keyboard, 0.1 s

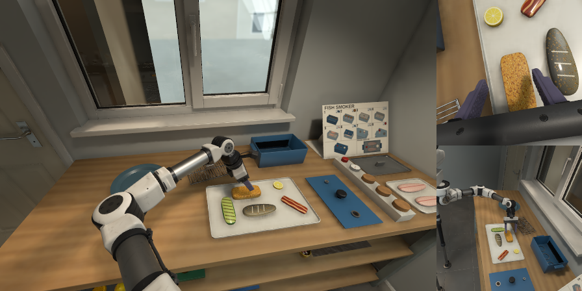R 127 534 520, 50 86 8, 15 1 -99, 70. Base. Camera 609, 0 56 83, 100 0 0

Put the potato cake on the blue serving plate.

> a4 f6 s3
